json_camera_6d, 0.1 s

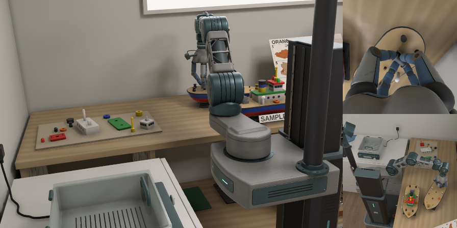R 154 -152 1791, 5 94 33, 14 -33 93, 31, tips 0 -25 157, 13 0 158, 0 24 157, -15 0 157. Base. Camera 557, -4 -94 -32
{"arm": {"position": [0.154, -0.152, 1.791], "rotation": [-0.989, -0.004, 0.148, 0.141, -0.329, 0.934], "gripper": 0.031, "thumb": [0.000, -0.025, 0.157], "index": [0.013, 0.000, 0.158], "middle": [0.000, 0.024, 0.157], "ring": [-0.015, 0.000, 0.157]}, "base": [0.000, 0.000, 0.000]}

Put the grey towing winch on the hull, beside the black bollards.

{"arm": {"position": [0.154, -0.150, 1.791], "rotation": [-0.989, -0.004, 0.149, 0.142, -0.329, 0.933], "gripper": 0.016, "thumb": [0.000, -0.017, 0.153], "index": [-0.003, 0.000, 0.149], "middle": [0.000, 0.010, 0.151], "ring": [0.001, 0.000, 0.149]}, "base": [0.000, 0.000, 0.000]}
